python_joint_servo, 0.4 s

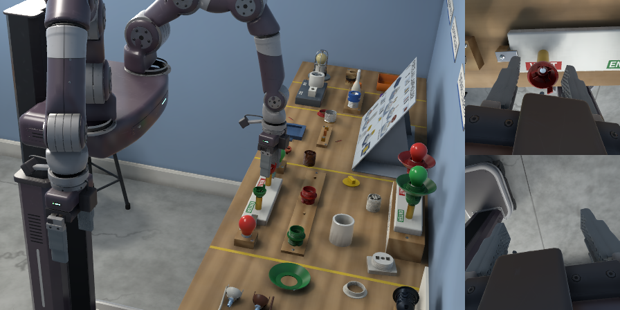R joints 69 12 32 99 0 36 -69, 189 -523 1067, 0 0 -100, 0 -100 0, 94. L joints 4 44 35 88 -1 13 -15, 429 212 877, 0 0 -100, -22 -98 0, 56. Torso joints 822. Base. Camera 690 -1415 1792, -20 86 -47, 97 25 5
right.servo_j([1.205, 0.216, 0.560, 1.735, -0.001, 0.633, -1.204])
right.gripper.move(0.094)
left.servo_j([0.062, 0.762, 0.617, 1.530, -0.017, 0.233, -0.267])
left.gripper.move(0.056)
torso.move(0.822)
base.move(0.000, 0.000, 0.000)

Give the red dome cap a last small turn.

left.servo_j([0.061, 0.762, 0.616, 1.529, -0.020, 0.235, -0.262])
left.gripper.move(0.034)
